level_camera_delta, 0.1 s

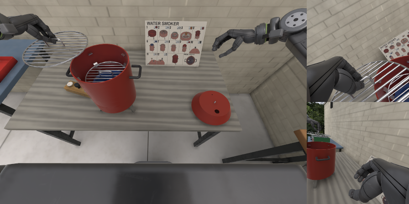R 259 316 423, -55 82 -17, -56 -21 80, 26, tips 12 20 104, 18 58 105, 3 59 105, -11 59 103, -23 61 92. L -355 260 415, 25 92 30, -3 31 -95, 0, tips 12 -33 104, 16 -43 106, 3 -42 103, -10 -39 102, -24 -40 92. Base. Head 0 59. Camera 697, 0 86 51, 100 0 0

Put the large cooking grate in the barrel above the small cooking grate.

R500500500500500500499t500500500i500500500m500499500r500500500l500499500 L525504499501501501500t501485494i500510496m500500500r501501499l501501500 B500500500 E499500
